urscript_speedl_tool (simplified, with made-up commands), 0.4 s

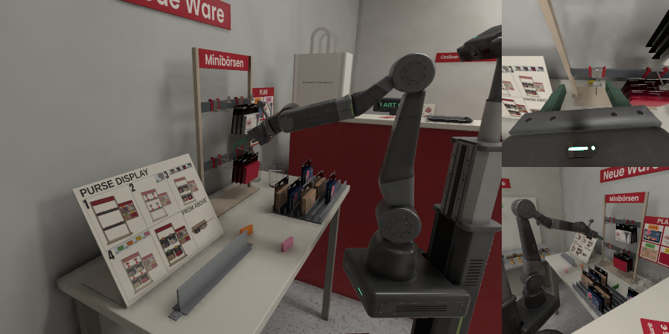R -42 227 1066, -81 50 31, 36 0 93, 76. Base. Camera 524, 0 29 96, 100 -1 0

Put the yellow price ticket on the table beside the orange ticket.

speedl(in_tool([-0.075, 0.001, 0.044, 0.00, 0.00, 0.00]), a=5)
rq_move(79)
set_base([0.000, 0.000, 0.000])
